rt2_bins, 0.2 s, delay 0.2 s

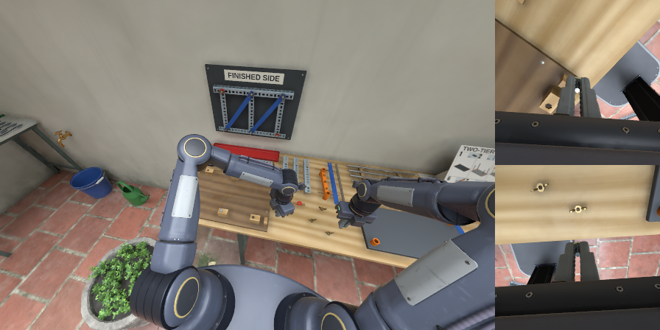R 394 -298 962, 0 0 -100, 1 -100 0, 6. L 412 -49 923, 0 0 -100, -84 -54 0, 6. Base. Camera 51 14 1592, 67 14 -73, 20 -98 0

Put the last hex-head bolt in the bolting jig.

0 124 175 128 127 126 146 254 154 163 132 128 128 146 254 128 128 128
